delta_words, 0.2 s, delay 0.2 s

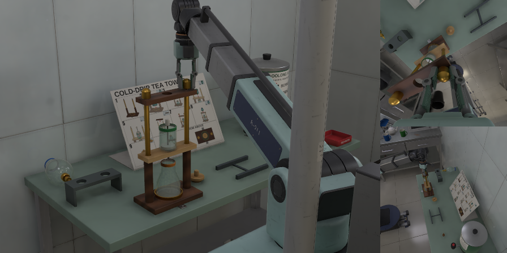R -11 412 1577, 1 100 0, 98 -1 18, 26. Base. Camera 791, 0 33 94, 100 0 0

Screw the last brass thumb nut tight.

R right 0 cw 7 close 26
